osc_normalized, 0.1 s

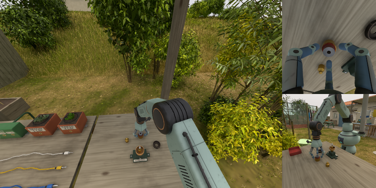R 507 279 849, -1 0 -100, -97 -25 0, 60, tips 0 -37 147, 33 19 146, -33 20 146. Base. Camera 57 221 1576, 80 10 -59, 12 -99 0

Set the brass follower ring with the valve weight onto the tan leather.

[0.002, 0.000, -0.039, 0.000, 0.000, 0.000, 0.27, 0.000, 0.010, 0.000, -0.012, -0.006, 0.000, 0.012, -0.006, 0.000, 0.000, 0.000, 0.000]
